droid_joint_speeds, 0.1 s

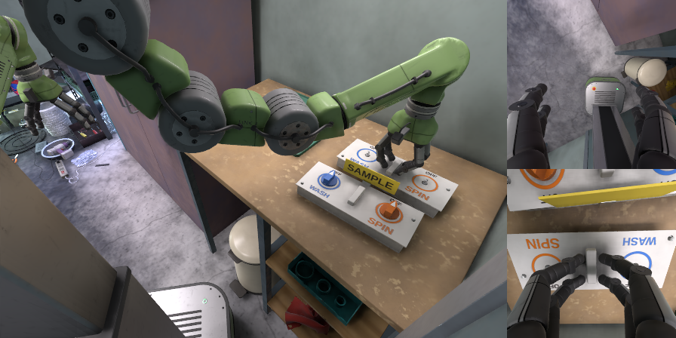R joints 83 27 32 49 127 139 8, 148 -735 57, 0 0 -100, 81 59 0, 20, tips 19 -17 146, 18 18 147, -18 18 146, -18 -18 146. L joints -6 -36 93 60 111 158 -153, 430 160 107, 0 0 -100, 0 -100 0, 126, tips 18 74 147, 18 -74 147, -18 -74 147, -18 74 147. Torso joints 748. Base. Camera -286 -339 524, 72 -6 -70, -13 -99 -5

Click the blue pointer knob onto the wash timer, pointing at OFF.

[-0.22, -0.36, 0.57, 0.09, -0.47, 0.60, -0.19, 0.84, 0.000, 0.000, 0.000, 0.000, 0.000, 0.000, 0.000, 0.000, 0.000, 0.000, 0.000, 0.000, 0.01, 0.01, -0.01, -0.01, 0.01, 0.00, -0.01, 0.00, 0.000, 0.000, 0.000, 0.000, 0.000, 0.000, 0.000, 0.000, 0.000, 0.000, 0.000, 0.000, 0.000, 0.000, 0.000, 0.00]
